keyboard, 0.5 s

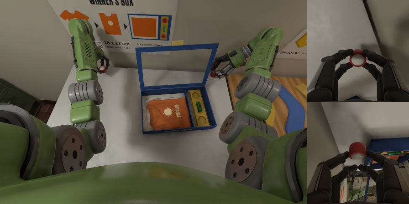R 343 561 469, -64 77 -8, 8 -3 -100, 36, tips 18 -26 147, 18 26 146, -18 8 142, -18 -8 142. L -317 605 528, 0 100 0, 53 0 85, 21, tips 19 18 146, 18 -18 146, -18 -18 146, -18 19 146. Base. Camera 678, 0 90 44, 100 0 0

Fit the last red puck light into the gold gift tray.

R> x15 index 0 1 1 ring 0 -2 1 L> a2 r40 s14 x15
